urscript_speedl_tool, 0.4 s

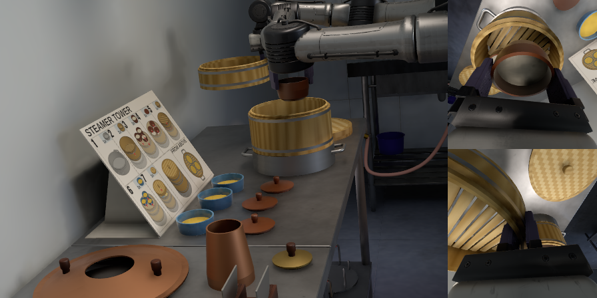R 102 304 2025, 0 100 0, 100 0 -1, 13. L 147 307 1682, 0 100 0, -97 0 -23, 86. Base. Camera 557, -3 27 96, 99 13 0

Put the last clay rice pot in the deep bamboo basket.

speedl(in_tool([0.000, 0.000, 0.000, 0.00, 0.00, 0.00]), a=5) # right
rq_move(255) # right
speedl(in_tool([-0.002, 0.000, 0.047, 0.00, 0.00, 0.00]), a=5) # left
rq_move(52) # left
set_base([0.000, 0.000, 0.000])
